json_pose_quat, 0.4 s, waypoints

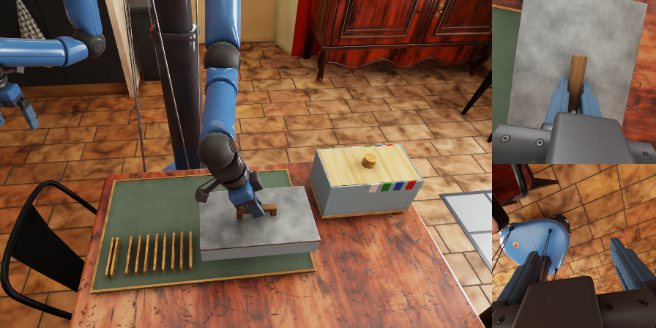R 365 -376 202, 0 0 -100, 0 -100 0, 94. L 586 354 169, -8 41 -91, 98 19 0, 18. Base. Camera 1110 353 843, -71 -4 -70, -8 100 2
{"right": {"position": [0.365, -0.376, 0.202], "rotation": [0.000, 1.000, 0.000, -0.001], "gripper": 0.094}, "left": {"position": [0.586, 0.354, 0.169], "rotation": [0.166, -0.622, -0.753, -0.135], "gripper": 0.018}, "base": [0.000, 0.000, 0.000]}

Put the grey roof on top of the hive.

{"right": {"position": [0.364, -0.376, 0.202]}, "left": {"position": [0.571, 0.378, 0.278], "rotation": [0.168, -0.621, -0.754, -0.136], "gripper": 0.000}, "base": [0.000, 0.000, 0.001]}
